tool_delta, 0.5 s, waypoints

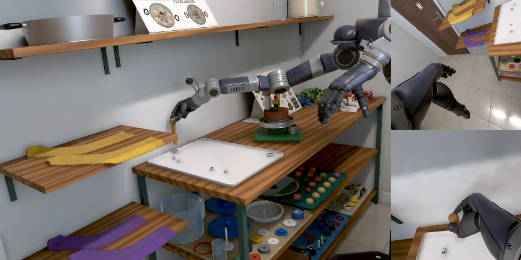R -139 400 1620, -62 71 -33, -47 0 88, 12, tips 15 28 124, 16 66 125, 7 45 63, -10 41 57, -22 41 51. L 370 259 926, 0 100 0, 100 0 2, 96, tips 15 12 123, 21 -106 124, 4 -106 125, -13 -107 122, -28 -104 102. Base. Camera 567, -3 27 96, 100 9 0

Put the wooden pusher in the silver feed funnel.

R531476390512500489488t501510497i501491497m500500500r500500500l501500500 L500500500 B500500500
